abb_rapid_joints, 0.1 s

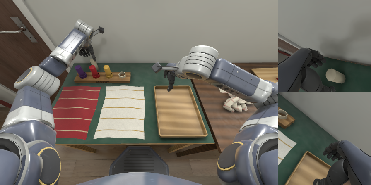R joints 45 82 -71 123 57 -99 68, 435 -139 173, 0 0 -100, 100 1 0, 66, tips 15 6 125, 22 88 126, 4 87 125, -12 88 122, -27 90 109. L joints 25 82 -69 43 37 -80 62, 714 328 114, -1 -1 -100, -69 -72 1, 66, tips 15 -6 124, 21 -88 126, 4 -87 126, -12 -88 121, -28 -95 107. Torso joints 466. Base. Head 0 55. Camera 107 -1 557, 57 0 -82, 0 -100 0
T_ROB_R: MoveAbsJ [45.2,81.9,-70.9,123.4,56.9,-98.7,67.6], vmax, fine, tool0;
T_ROB_R: g_MoveTo 66.2;
T_ROB_R: Set_thumb [15.3,6.1,124.6];
T_ROB_R: Set_index [21.6,87.6,125.8];
T_ROB_R: Set_middle [4.2,87.1,125.2];
T_ROB_R: Set_ring [-12.3,87.7,122.1];
T_ROB_R: Set_little [-27.1,90.0,108.9];
T_ROB_L: MoveAbsJ [25.0,81.6,-68.8,42.9,36.6,-79.7,61.8], vmax, fine, tool0;
T_ROB_L: g_MoveTo 65.8;
T_ROB_L: Set_thumb [14.7,-6.5,124.4];
T_ROB_L: Set_index [20.7,-87.6,125.8];
T_ROB_L: Set_middle [4.1,-86.9,125.7];
T_ROB_L: Set_ring [-12.2,-88.0,121.2];
T_ROB_L: Set_little [-27.7,-95.4,106.8];
Set_torso [466.4];
Set_base [0.0,0.0,0.0];
Set_head [0.0,55.0];

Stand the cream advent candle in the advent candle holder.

T_ROB_R: MoveAbsJ [45.1,81.9,-71.0,123.4,56.9,-98.7,67.6], vmax, fine, tool0;
T_ROB_R: Set_thumb [15.6,6.3,124.5];
T_ROB_R: Set_index [21.6,87.8,125.8];
T_ROB_R: Set_middle [4.2,87.3,125.2];
T_ROB_R: Set_ring [-12.3,87.9,122.1];
T_ROB_R: Set_little [-26.9,90.0,108.7];
T_ROB_L: MoveAbsJ [24.3,81.3,-68.9,42.1,35.8,-79.6,63.6], vmax, fine, tool0;
T_ROB_L: g_MoveTo 66.2;
T_ROB_L: Set_thumb [14.8,-6.6,124.4];
T_ROB_L: Set_index [20.6,-87.8,125.8];
T_ROB_L: Set_middle [4.1,-87.1,125.8];
T_ROB_L: Set_ring [-12.2,-88.1,121.1];
T_ROB_L: Set_little [-27.7,-90.4,108.8];
Set_base [-0.1,0.2,0.0];
